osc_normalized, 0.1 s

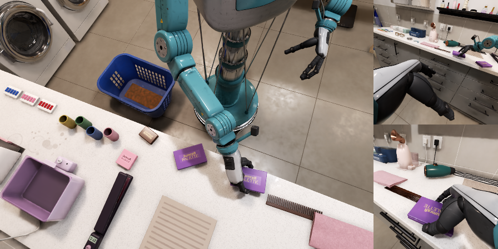R 592 -256 32, 34 45 -82, 80 -59 1, 43, tips 15 8 124, 15 88 125, 6 44 70. L 290 86 79, -5 -77 -64, -100 3 4, 96, tips 15 12 123, 21 -106 124, 4 -106 125. Camera 631 -416 761, -38 6 -92, 37 93 -10

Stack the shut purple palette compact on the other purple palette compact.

[-0.053, -0.062, 0.058, -0.004, 0.000, 0.054, 0.42, 0.000, 0.000, 0.000, 0.000, 0.000, 0.000, 0.000, 0.000, 0.000, 0.000, 0.000, 0.000, 0.000, 0.000, 0.000, -1.00, 0.000, 0.000, 0.000, 0.000, 0.000, 0.000, 0.000, 0.000, 0.000]
